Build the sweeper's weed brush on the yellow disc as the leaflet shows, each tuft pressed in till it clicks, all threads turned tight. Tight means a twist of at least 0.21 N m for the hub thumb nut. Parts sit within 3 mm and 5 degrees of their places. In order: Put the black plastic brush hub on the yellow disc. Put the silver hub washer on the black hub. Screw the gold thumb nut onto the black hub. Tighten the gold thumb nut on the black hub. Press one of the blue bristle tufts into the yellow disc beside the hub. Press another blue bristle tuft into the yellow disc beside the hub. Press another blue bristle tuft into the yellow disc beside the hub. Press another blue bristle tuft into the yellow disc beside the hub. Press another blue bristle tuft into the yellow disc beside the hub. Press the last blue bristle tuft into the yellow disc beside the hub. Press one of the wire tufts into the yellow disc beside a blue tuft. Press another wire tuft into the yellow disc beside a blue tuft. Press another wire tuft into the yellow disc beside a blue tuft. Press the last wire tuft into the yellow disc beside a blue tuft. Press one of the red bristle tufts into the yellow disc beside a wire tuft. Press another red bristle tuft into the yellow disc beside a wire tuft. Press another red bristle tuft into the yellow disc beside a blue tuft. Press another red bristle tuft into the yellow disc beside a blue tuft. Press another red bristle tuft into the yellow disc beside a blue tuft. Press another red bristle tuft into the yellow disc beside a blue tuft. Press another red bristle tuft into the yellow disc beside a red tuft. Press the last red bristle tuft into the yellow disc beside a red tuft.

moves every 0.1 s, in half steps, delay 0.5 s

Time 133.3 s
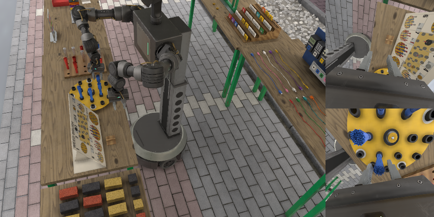C549 R396847620500600499400500499042e372748670 L449808514500600500403500475042e496715484

R460510614e512506626
R464510612
R464508609
R462510610
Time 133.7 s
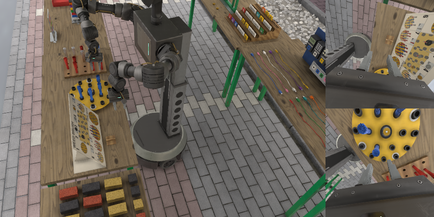C549 R393832628499600500400499499042e372739680 L449808514500600500403500475042e496714484

R461510611
R461512611
R462510610e553514601
R462510610e557514592
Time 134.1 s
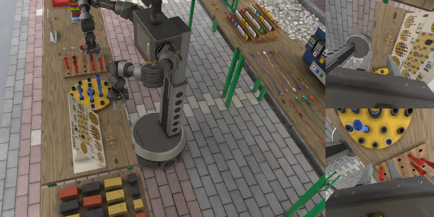C549 R385833653500600500400500499042e376741711 L449808514500600500403500475042e497715484

R464508609e559516584
R462510610
R461510611
R462512610
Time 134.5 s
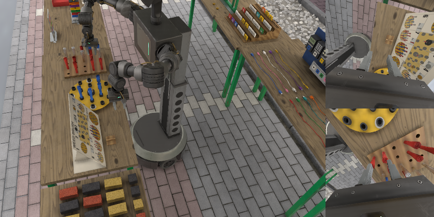C549 R377835675500600500400500499042e386745733 L449808514500600500403500475042e497715484

R463520608
R465530599
R476542571
R486550542
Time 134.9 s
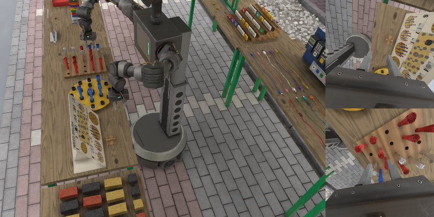C549 R370837697500600500400500499042e398749749 L449808514500600500403500475042e496714484

R493540516
R497524502
R499510498
R501506497
